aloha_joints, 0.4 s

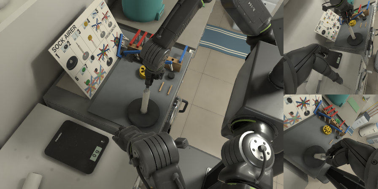R joints 133 0 -126 103 128 -71 162, 413 20 242, -3 34 -94, 8 -93 -35, 5, tips 10 29 104, 21 46 106, 6 48 105, -9 35 47, -18 35 43. L joints 102 96 -70 134 108 -81 7, 337 306 344, -6 5 -100, -82 57 8, 81, tips 13 10 103, 18 -89 104, 3 -90 105, -11 -90 102, -24 -88 86. Torso joints 785. Base. Camera 264 512 939, 18 -52 -83, -91 -42 7
[1.783, 1.680, -1.223, 2.345, 1.887, -1.419, 0.120, 1.00, 0.013, 0.010, 0.103, 0.018, -0.089, 0.104, 0.003, -0.090, 0.105, -0.011, -0.090, 0.102, -0.024, -0.088, 0.086, 2.326, 0.000, -2.203, 1.800, 2.228, -1.232, 2.827, 0.07, 0.010, 0.029, 0.104, 0.021, 0.046, 0.106, 0.006, 0.048, 0.105, -0.009, 0.035, 0.047, -0.018, 0.035, 0.043, 0.785, 0.000, 0.000, 0.000]

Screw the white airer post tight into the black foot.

[1.783, 1.677, -1.222, 2.346, 1.886, -1.419, 0.124, 1.00, 0.013, 0.010, 0.103, 0.018, -0.089, 0.104, 0.003, -0.090, 0.105, -0.011, -0.090, 0.102, -0.024, -0.088, 0.086, 2.458, -0.152, -2.386, 1.738, 2.606, -1.137, 3.007, 0.00, 0.014, 0.041, 0.100, 0.019, 0.040, 0.104, 0.005, 0.042, 0.102, -0.009, 0.035, 0.047, -0.018, 0.035, 0.043, 0.785, 0.000, 0.000, 0.000]
